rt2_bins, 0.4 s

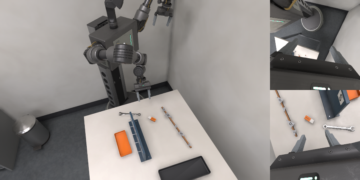R 462 -211 135, 36 -30 -88, -64 -77 -1, 67. L 287 268 441, -18 -19 -96, 54 80 -26, 110. Base. Camera 918 -773 1029, -47 49 -74, 78 62 -8

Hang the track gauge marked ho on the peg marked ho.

0 128 129 128 128 128 128 100 128 128 128 128 128 128 0 194 131 145
